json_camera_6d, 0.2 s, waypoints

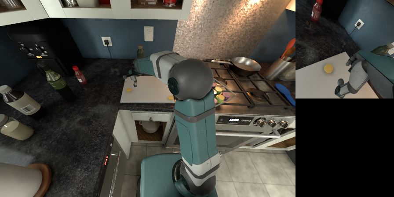R -104 -112 780, -4 66 75, -37 -71 60, 32, tips 16 15 108, 16 79 109, 6 44 74. Base. Head 0 50. Camera 1539, 0 -64 -77
{"arm": {"position": [-0.104, -0.112, 0.780], "rotation": [-0.928, 0.253, -0.273, -0.370, -0.706, 0.604], "gripper": 0.032, "thumb": [0.016, 0.015, 0.108], "index": [0.016, 0.079, 0.109], "middle": [0.006, 0.044, 0.074]}, "base": [0.000, 0.000, 0.000], "head": [0.002, 0.873]}

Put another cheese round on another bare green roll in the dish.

{"arm": {"position": [-0.144, -0.102, 0.803], "rotation": [-0.913, 0.278, -0.299, -0.406, -0.700, 0.587], "gripper": 0.032, "thumb": [0.015, 0.014, 0.109], "index": [0.015, 0.079, 0.109], "middle": [0.006, 0.044, 0.074]}, "base": [0.000, 0.000, 0.000], "head": [0.002, 0.873]}
